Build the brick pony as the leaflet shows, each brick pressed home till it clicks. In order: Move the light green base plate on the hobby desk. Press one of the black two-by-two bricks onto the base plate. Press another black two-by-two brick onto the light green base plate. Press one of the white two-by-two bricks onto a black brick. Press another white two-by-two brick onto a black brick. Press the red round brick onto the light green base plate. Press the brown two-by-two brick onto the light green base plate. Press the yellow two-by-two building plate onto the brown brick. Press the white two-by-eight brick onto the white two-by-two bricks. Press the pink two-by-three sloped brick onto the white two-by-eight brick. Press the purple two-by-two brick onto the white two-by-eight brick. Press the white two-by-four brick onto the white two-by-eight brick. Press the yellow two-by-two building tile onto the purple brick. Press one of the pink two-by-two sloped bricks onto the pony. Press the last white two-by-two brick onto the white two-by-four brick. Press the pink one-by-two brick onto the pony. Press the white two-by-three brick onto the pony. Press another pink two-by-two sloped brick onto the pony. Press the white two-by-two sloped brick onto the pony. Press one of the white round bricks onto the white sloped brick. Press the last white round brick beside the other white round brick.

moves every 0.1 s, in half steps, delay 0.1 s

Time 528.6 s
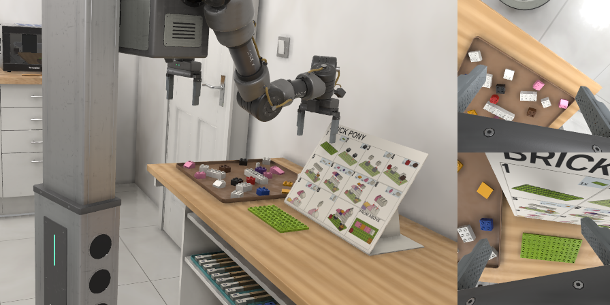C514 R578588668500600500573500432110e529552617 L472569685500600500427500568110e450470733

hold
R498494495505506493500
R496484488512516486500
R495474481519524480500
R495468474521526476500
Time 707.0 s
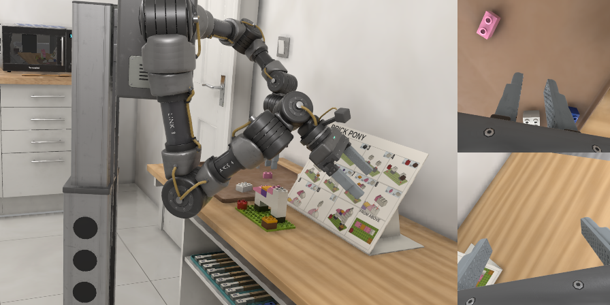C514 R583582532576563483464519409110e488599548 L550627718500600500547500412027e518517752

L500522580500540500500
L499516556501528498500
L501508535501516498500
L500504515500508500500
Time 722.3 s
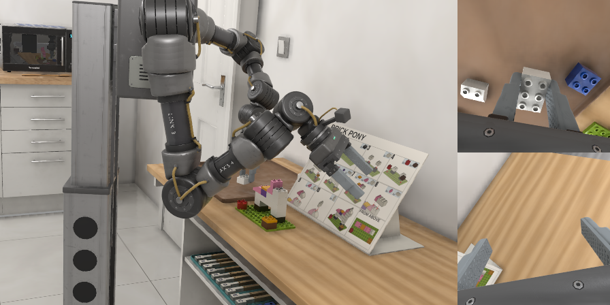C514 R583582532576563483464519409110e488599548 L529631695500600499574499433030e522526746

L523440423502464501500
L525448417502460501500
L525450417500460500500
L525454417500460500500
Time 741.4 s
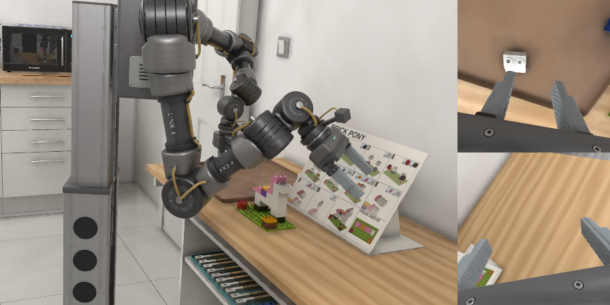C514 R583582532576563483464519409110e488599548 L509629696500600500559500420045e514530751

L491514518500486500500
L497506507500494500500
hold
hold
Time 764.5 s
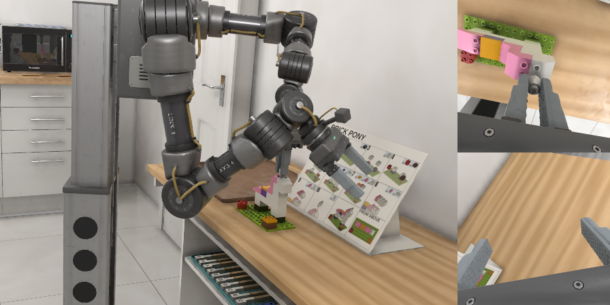C514 R583582532576563483464519409110e488599548 L548604622500600500545500411014e557507674

L500504500
L500506500
L498508499
L498508499
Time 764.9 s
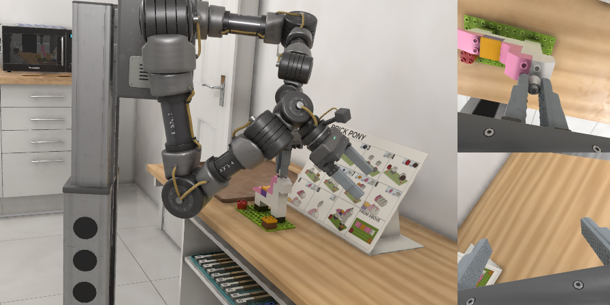C514 R583582532576563483464519409110e488599548 L549605622500600500545500411014e557508674

L500510500
L500512500
L500512500
L500510500
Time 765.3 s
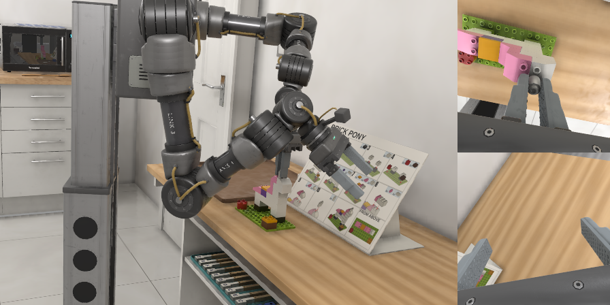C514 R583582532576563483464519409110e488599548 L548607621500600500545500411014e557509674

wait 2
L500506500
L500504500
hold
L500502500
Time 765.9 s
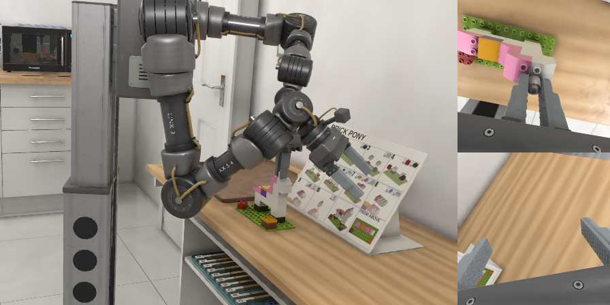C514 R583582532576563483464519409110e488599548 L548607621500600500545500411014e557509674

hold
hold
L500502500500500500510
L500502500500500500508
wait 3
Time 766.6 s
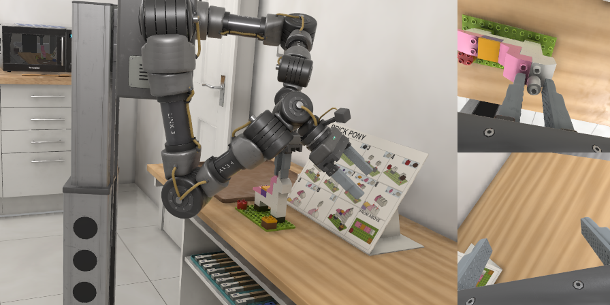C514 R583582532576563483464519409110e488599548 L548607621500600500545500411022e557509674

hold
L500490500e501486498
L500472500
L504456512
L509446536500498500500
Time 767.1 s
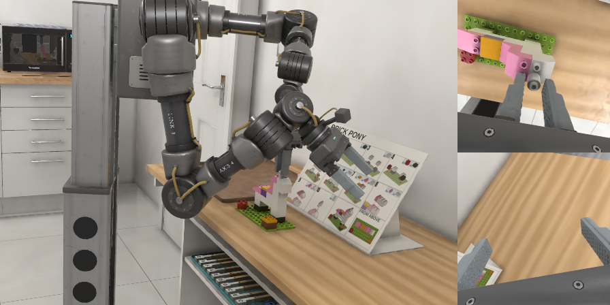C514 R583582532576563483464519409110e488599548 L548603622500600500545500411022e557507674

L516456567500498500503
L524476590499496502500
L527496604499496502505
L529504609500496500500e479490604
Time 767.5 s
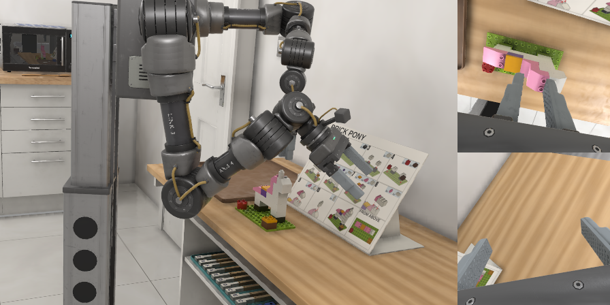C514 R583582532576563483464519409110e488599548 L552596636500600500547500412027e556500687

L527510608500496500500
L526514606500494500500
L525520603500494500500
L527526604
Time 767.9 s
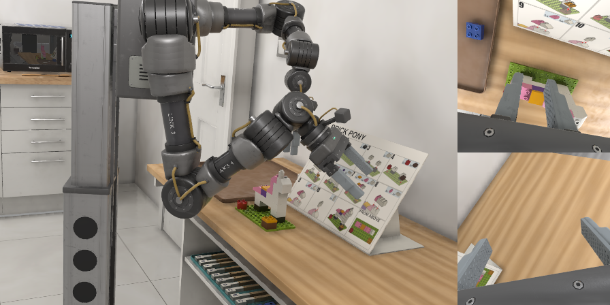C514 R583582532576563483464519409110e488599548 L558598658500600499550500413027e551499708

L527534604502496501500
L526538601502494501500e465518564
L526540599501494498500e465516559
L524540600501496498500
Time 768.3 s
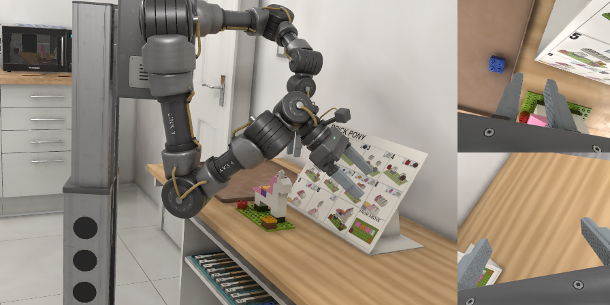C514 R583582532576563483464519409110e488599548 L564605679499600500553500415027e544503724

L524542600500496500500
L524542599500496500500
L526542599500496500500
L526542599501496498500e469534535
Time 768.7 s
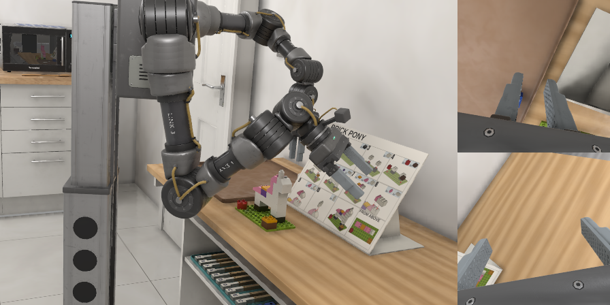C514 R583582532576563483464519409110e488599548 L569614699499600500555500417027e537507734

L526542599501494498500e473536528
L524542599
L524540599500496500500
L525540597500496500500
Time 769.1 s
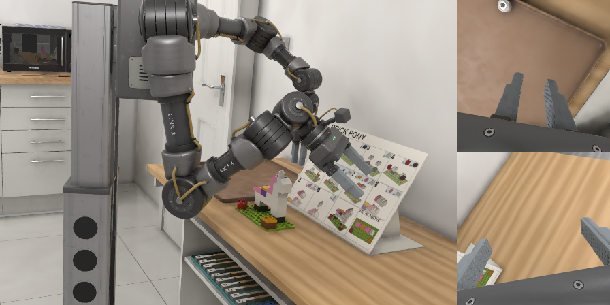C514 R583582532576563483464519409110e488599549 L575622720500600500557500418027e532514740

L523536587501496498500
L518530572501496498500
L514520551
L508514533
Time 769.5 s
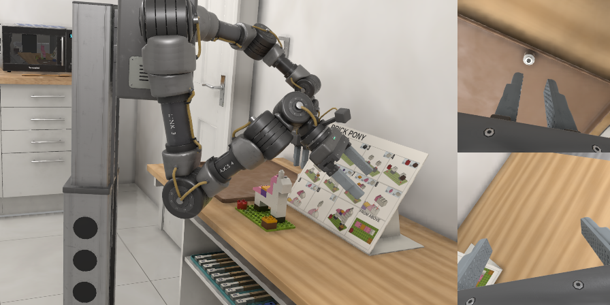C514 R583582532576563483464519409110e488599549 L579630737500600499560500420027e531520740

L506508518
hold
L500500500502498501500
hold
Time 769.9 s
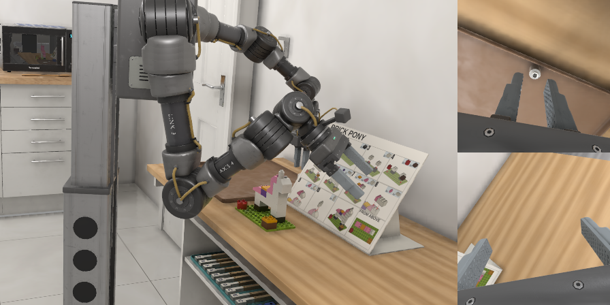C514 R583582532576563483464519409110e488599549 L580631740500600500560500420027e532522738

L501498498500500500500
L500498500500502500500
L500500500500512500500
L500502500500522500500e498506499
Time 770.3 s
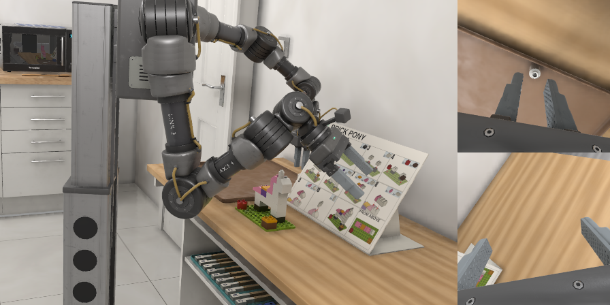C514 R583582532576563483464519409110e488599549 L580631740500600500559500420027e532522738

L503504499500532500500
L503506499500536500500
L501512498500536500500
L501518498498532499500e500518496
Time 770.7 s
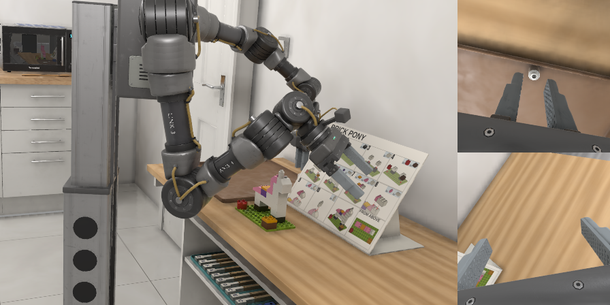C514 R583582532576563483464519409110e488599548 L581632740500600500540500408027e532523737

L500530500500520500500e499536491
L500538500
L500528500
hold
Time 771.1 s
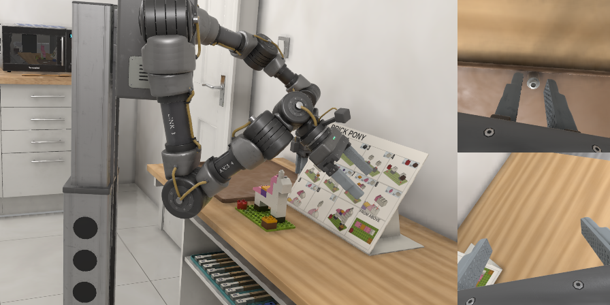C514 R583582532576563483464519409110e488599548 L581638740500600500529500404027e533528735

hold
L498498499500500500473
hold
L500500500
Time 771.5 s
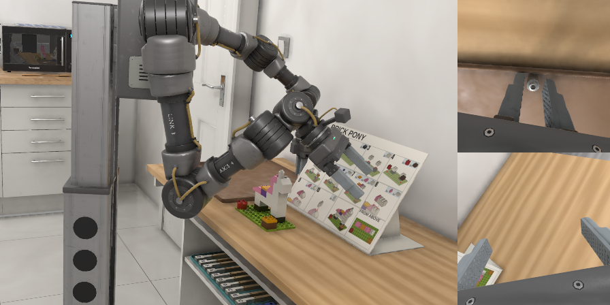C514 R583582532576563483464519409110e488599548 L581639740500600500529500404016e533529735

hold
hold
hold
L500474500
L500446496
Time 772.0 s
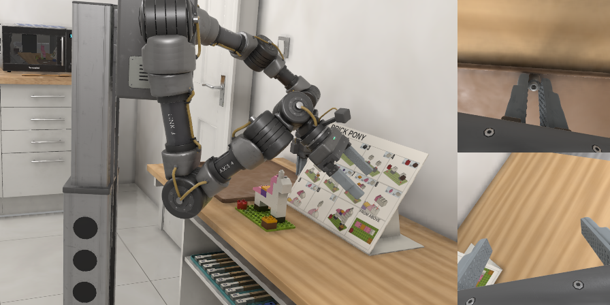C514 R583582532576563483464519409110e488599548 L580638740500600500529500404014e533529735

L495424476
L488422450500498500500
L482432423500496500500
L479446405
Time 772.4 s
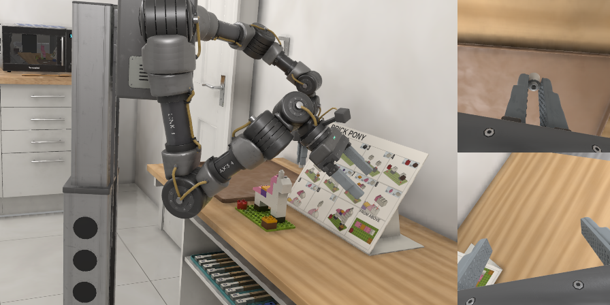C514 R583582532576563483464519409110e488599548 L579624733500600500530500405014e530519741

L476456395499496502500e509472495
L476458395e516474487
L476460395500496500500
L476458395498494499500
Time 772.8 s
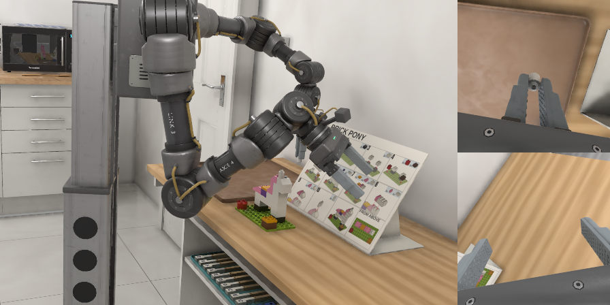C514 R583582532576563483464519409110e488598547 L574614712500600500532500405014e531513741

L475456392
L476458395499496502500
L477458393499496502500
L477458393499494502500e541478448
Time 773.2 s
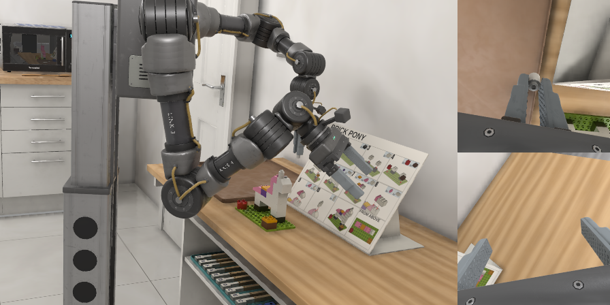C514 R583582532576563483464519409110e488599548 L569605690501600500535500406014e536510735

L474460394e547472439
L474462394500496500500e546458424
L475466392500496500500e546466415
L476472391500494500500e543478412
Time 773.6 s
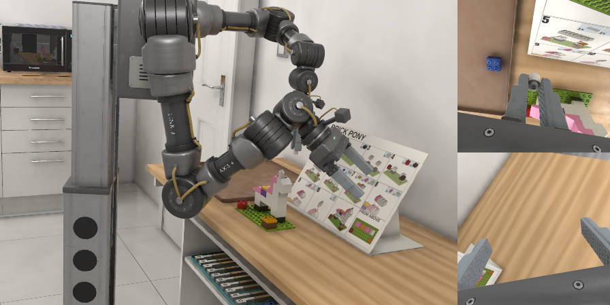C514 R583582532576563483464519409110e488599548 L564597668501600500538500408014e545504723

L475480388499494502500e539478404
L473486387e536472396
L475492388500496500500e531484394
L474498390500494500500e524500393
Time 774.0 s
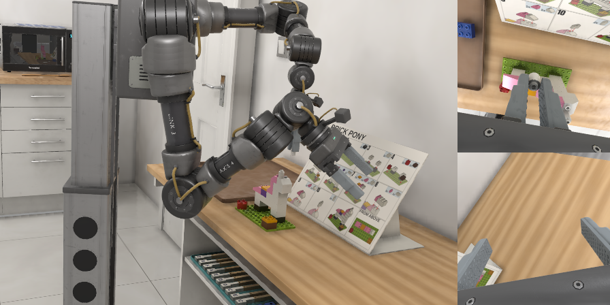C514 R583582532576563483464519409110e488599548 L558593645500600500541500409014e553498702

L476500400e517506405
L479502414498496499500e510508418
L487512443
L492520471
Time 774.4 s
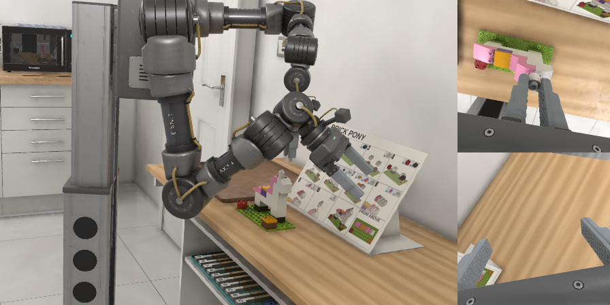C514 R583582532576563483464519409110e488599548 L553594626500600500545500410014e557499682

L499522493
L500518500500500500500
hold
hold
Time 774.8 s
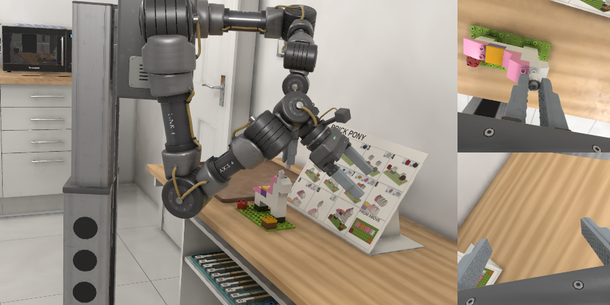C514 R583582532576563483464519409110e488599548 L553598624500600500545500411014e557502678

hold
hold
hold
L498508499
L494516498
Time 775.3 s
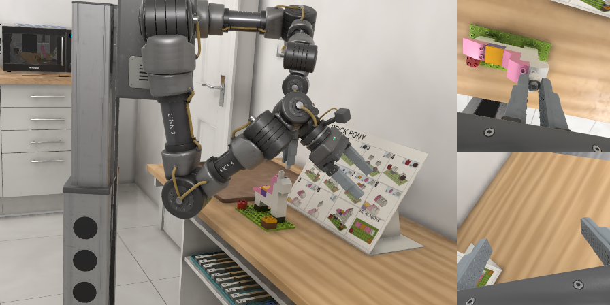C514 R583582532576563483464519409110e488599548 L553598624500600500545500411014e557503678

L494520498
L496518498
L498518499
L498516499
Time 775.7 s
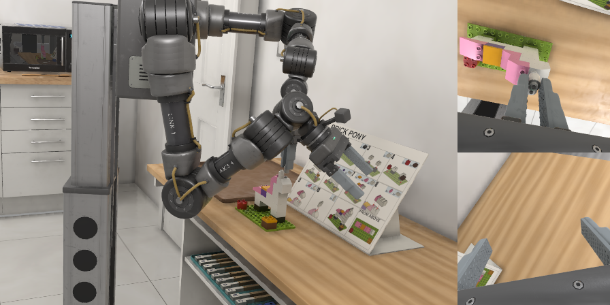C514 R583582532576563483464519409110e488599548 L552601623500600500545500411014e557505677

L498512499
L498508499
L500510500
L500512500
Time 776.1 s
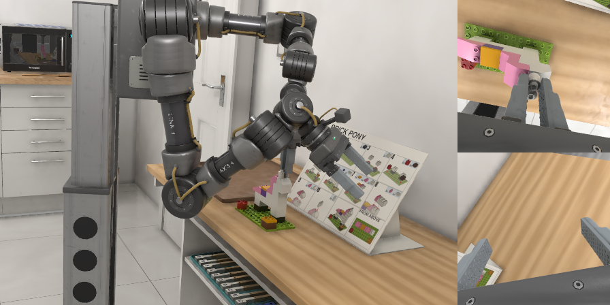C514 R583582532576563483464519409110e488599548 L552604623500600500545500411014e557507677

L500512500
L500512500
L500514500
hold
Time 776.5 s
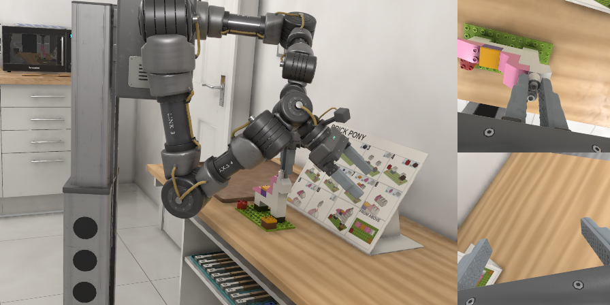C514 R582582532576563483464519409110e488599548 L552604623500600500545500411014e557508677

L500510500
L499506502
hold
hold
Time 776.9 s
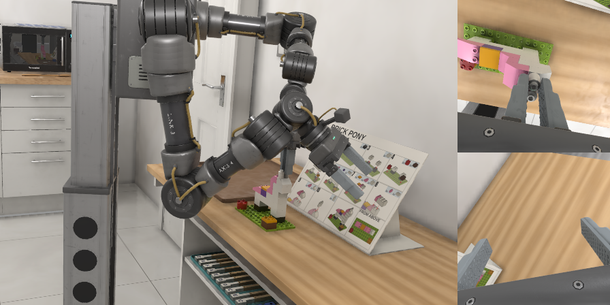C514 R582582532576563483464519409110e488599548 L552604623501600500545500411014e557508677

hold
L500506500499500502510
L500506500499500502508
hold
hold
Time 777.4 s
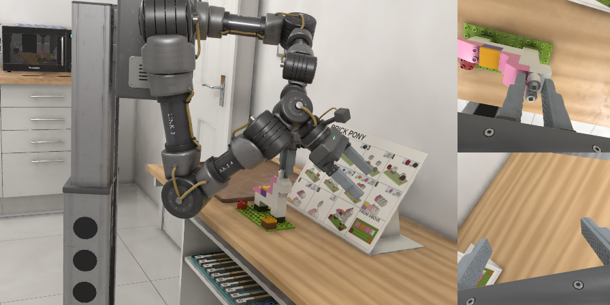C514 R583582532576563483464519409110e488599548 L552605623500600500545500411024e557508677

L500490500
L498474499
L502456505500500500508
L508444516
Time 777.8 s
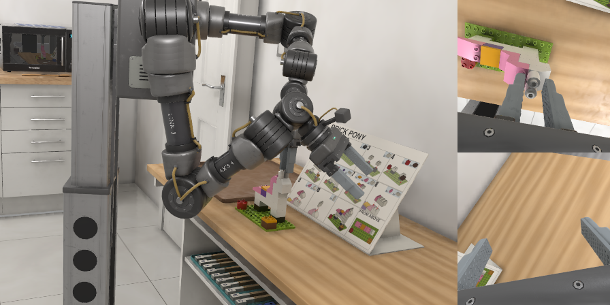C514 R583582532576563483464519409110e488599548 L552602623500600499545500411022e557507677

L522448537502500501532
L535468562
L542486576500500500540e490480572
L541496575500500500540e489484569
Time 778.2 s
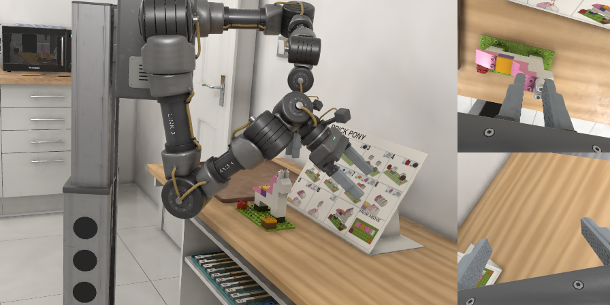C514 R583582532576563483464519409110e488599548 L557593632500600500545500411022e556500685

L532498559500500500540
L523498540500500500540
L514498523500500500540
L506498511500500500526
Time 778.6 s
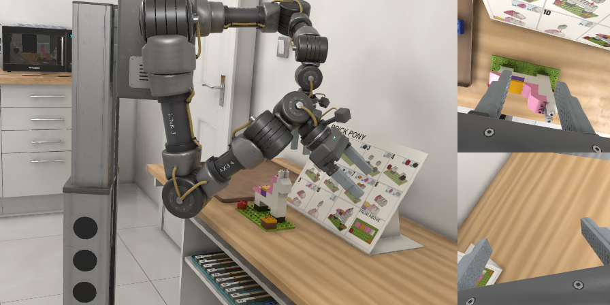C514 R583582532576563483464519409110e488599549 L563593643500600500545500411061e554497696

hold
hold
hold
hold
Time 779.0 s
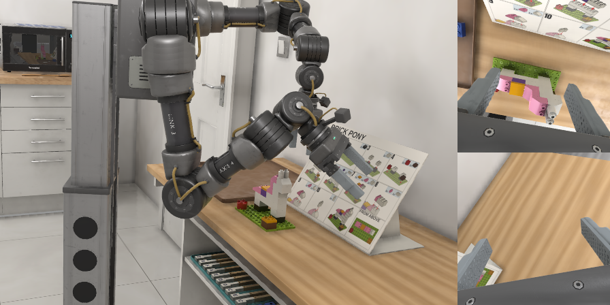C514 R583582532576563483464519409110e488599548 L564593644500600500545500411080e554497698

hold
hold
hold
hold
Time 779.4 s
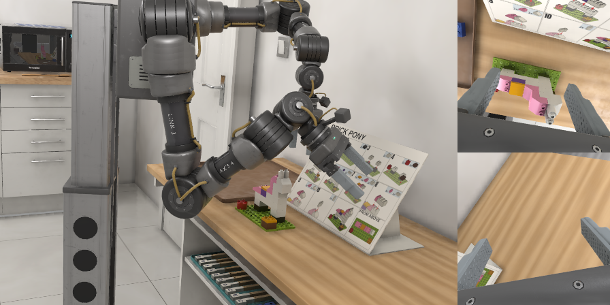C514 R583582532576563483464519409110e488599548 L564593644500600500545500411080e554497698

hold
hold
hold
hold
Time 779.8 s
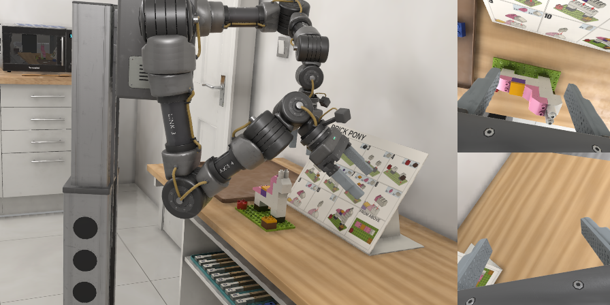C514 R583582532576563483464519409110e488599548 L564593644500600500545500411080e554497698

done
